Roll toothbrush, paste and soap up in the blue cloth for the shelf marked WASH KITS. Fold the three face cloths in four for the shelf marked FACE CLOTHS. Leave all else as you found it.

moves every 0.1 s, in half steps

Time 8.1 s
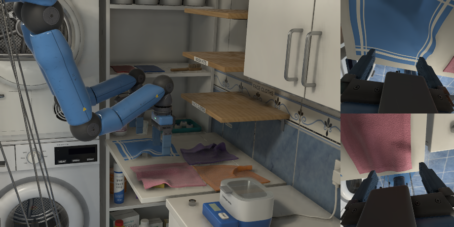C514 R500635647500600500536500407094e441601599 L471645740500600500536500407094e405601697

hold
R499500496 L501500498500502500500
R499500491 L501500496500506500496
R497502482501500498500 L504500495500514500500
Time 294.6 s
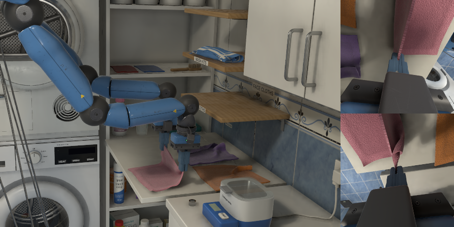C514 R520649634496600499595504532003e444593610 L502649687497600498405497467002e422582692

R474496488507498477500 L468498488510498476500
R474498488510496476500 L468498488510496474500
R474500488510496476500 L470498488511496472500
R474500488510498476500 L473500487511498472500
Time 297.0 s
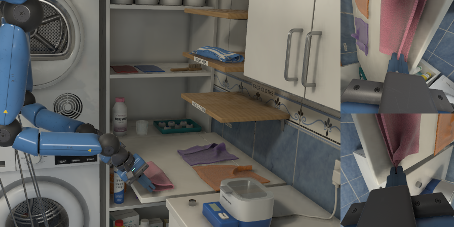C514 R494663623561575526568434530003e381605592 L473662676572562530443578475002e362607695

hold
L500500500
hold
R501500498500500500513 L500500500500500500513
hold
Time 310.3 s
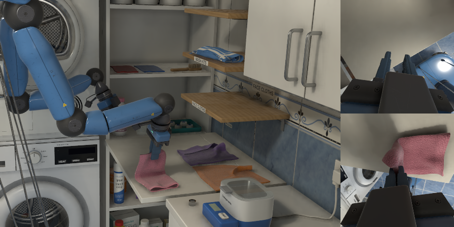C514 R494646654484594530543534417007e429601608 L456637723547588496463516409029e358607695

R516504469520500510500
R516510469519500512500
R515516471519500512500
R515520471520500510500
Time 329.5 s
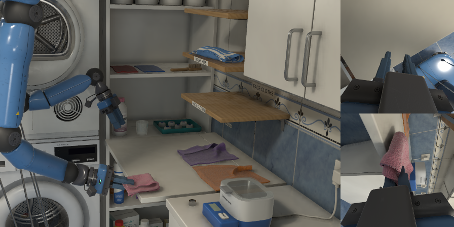C514 R477666635597521510521402502010e385604576 L456637723547588497463516409029e358607695

R500490500501500498500
R500480500501500496500
R502466501502500492500
R504454501501500490500
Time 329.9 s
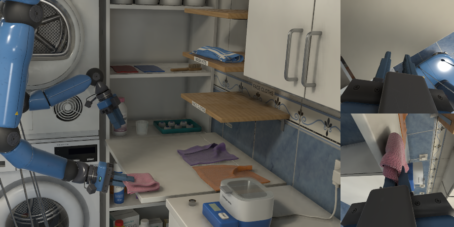C514 R477661635598519510519402502010e385604575 L456637723547588497463516409029e358607695

R506446502501500490500
R508444502501500490500
R511442506501500490500
R513442506502500492500
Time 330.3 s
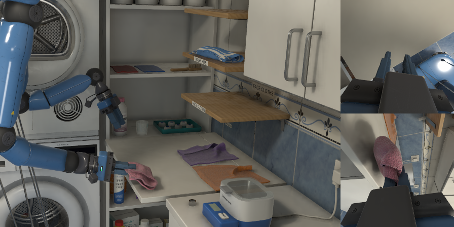C514 R479649636599513510513401502010e382603572 L456637723547588497463516409029e358607695

R517444507502500492500
R521446507500500492500
R523446507500500492500
R522446509502500492500
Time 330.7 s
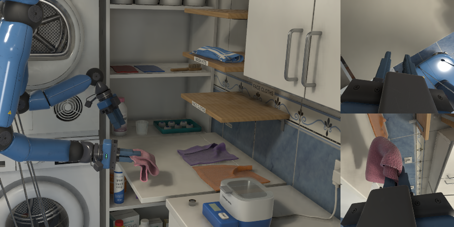C514 R483637637599508510508400501010e380602572 L456637723547588497463516409029e358607695

R522446509502500492500
R522446509500500492500
R522448509
R522450509502500494500
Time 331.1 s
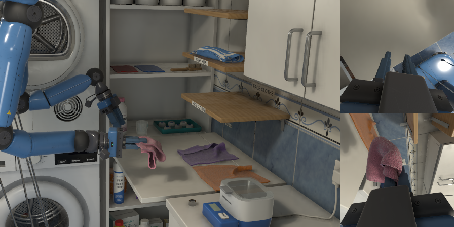C514 R487627639599504510504400500010e380603574 L456637723547588497463516409029e358607695

R524450510502500494500
R526450512500500494500
R526450510
R526452510502500494500
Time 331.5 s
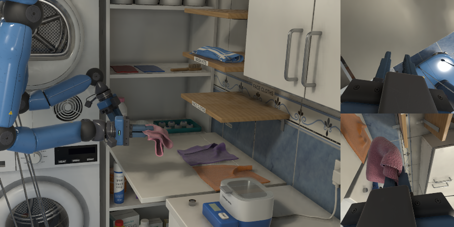C514 R493616641599501510501400500010e381604578 L456637723547588497463516409029e358607695

R528452511502500494500
R530452512502500494500
R530452512502500494500
R532452512500500494500
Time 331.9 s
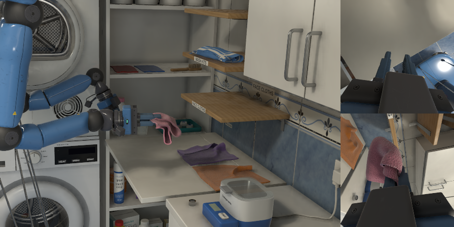C514 R500605644599498510498400499010e384605582 L456637723547588497463516409029e358607695

R531454514500500494500
R531454514
R534454513501500496500
R534456513502500494500
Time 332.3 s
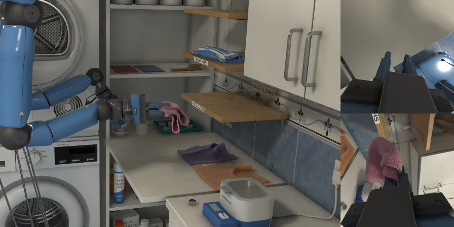C514 R507596646599495510495400499010e390606588 L456637723547588497463516409029e358607695

R534458513
R532462512499500496500
R522470509499500496500
R515482507
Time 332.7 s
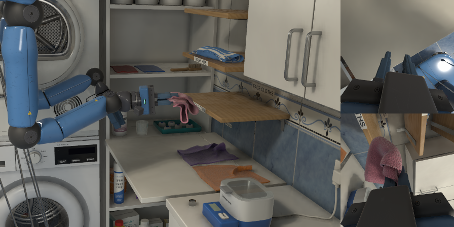C514 R514587649599492510492400499010e395607593 L456637724547588497463516409029e358607695

R508490502
hold
hold
hold
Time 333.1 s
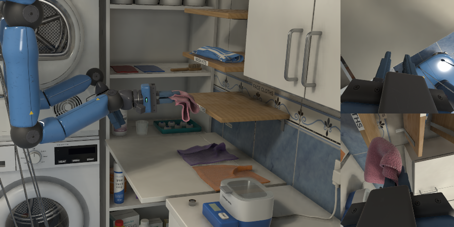C514 R515586650599492510492400499010e396607594 L456637723547588497463516409029e358607695

hold
hold
hold
hold
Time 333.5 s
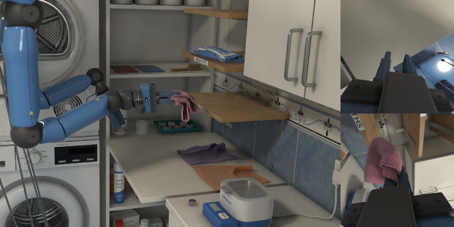C514 R515586650599492510492400499010e396607594 L456637723547588497463516409029e358607695

hold
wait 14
R508496502
R518492508
R534488513501500496500
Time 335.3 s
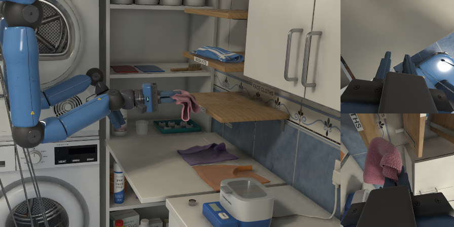C514 R517585650599492510492400499010e398607596 L456637723547588497463516409029e358607695

R545488518
R552486521
R554486521
R556488522501500498500
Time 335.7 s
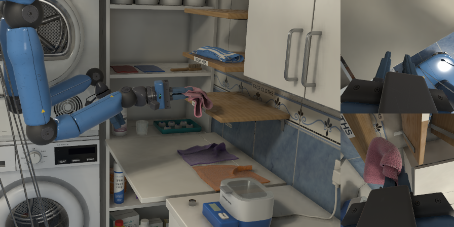C514 R528583654599491510491400499010e407606602 L456637724547588497463516409029e358607695

R556492522
R556494522
R556496522
R556498522
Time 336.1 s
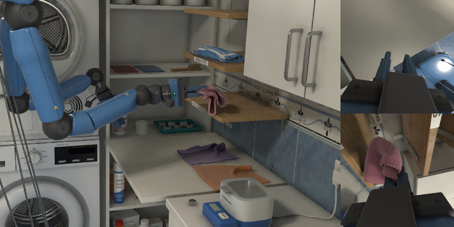C514 R539581659599490510491400499010e418603609 L456637723547588497463516409029e358607695

R556498522501500498500
R556498522
R555498524
R557498524
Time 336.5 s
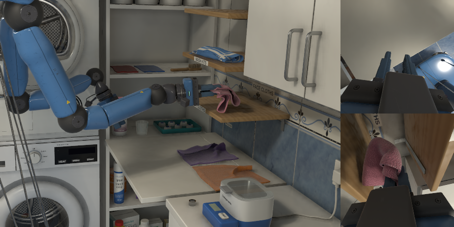C514 R554581664599490510490401498010e429599616 L456637723547588497463516409029e358607695

R558498522
R557498520
R557500520500500500500
R556502522499500502500
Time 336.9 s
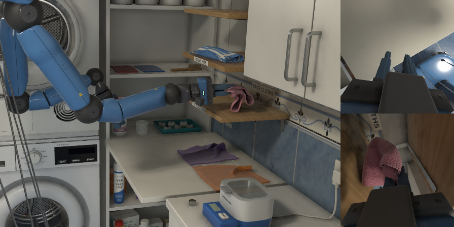C514 R565581668599490510490400499010e441592621 L456637723547588497463516409029e358607695

R556504522
R552504521499498502500
R547506517499500504500
R536504511
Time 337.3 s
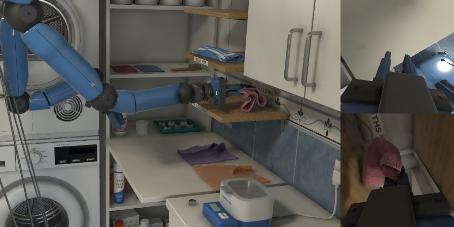C514 R579583673599493510493400499010e452582627 L456637723547588497463516409029e358607695

R522502509
R509500505
hold
R499498497500498500500
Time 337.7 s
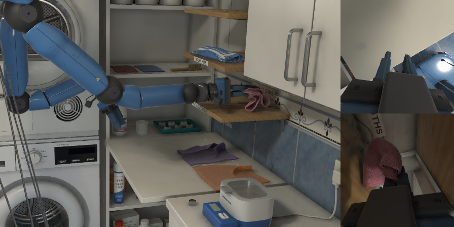C514 R582583674599493510493400499010e455578629 L456637723547588497463516409029e358607695

hold
hold
hold
hold
R497502501500500500500
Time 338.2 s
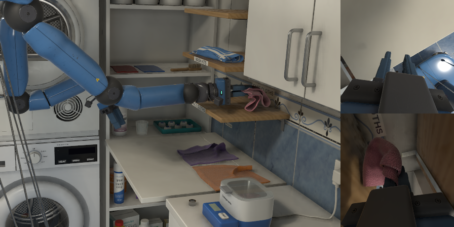C514 R582583674599494511494400499010e455578628 L456637723547588497463516409029e358607695

R496506501499500502500
R492512498501502504500
R489516494500502506500
R487518494499500510500
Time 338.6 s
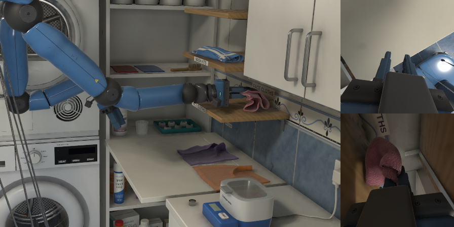C514 R581586674599497510497400499010e454580628 L456637723547588497463516409029e358607695

R485520493498500512500
R483518493498500512500
R483518493498500514500
R482518492498500514500
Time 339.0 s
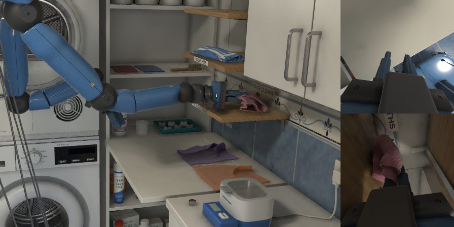C514 R577590672599507510507400501010e450584626 L456637723547588497463516409029e358607695

R479518493500500515500
R479516493500500515500
R481514494497500516500
R481516494497500516500
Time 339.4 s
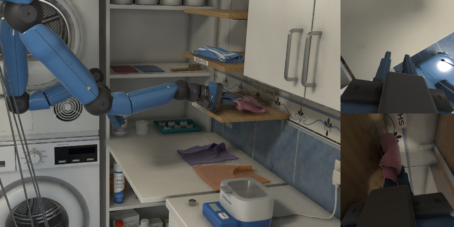C514 R573593671598516510516401501010e447587624 L456637723547588496463516409029e358607695

R479516493499500516500
R479516493499500516500
R479514493498500514500
R479512493498500514500
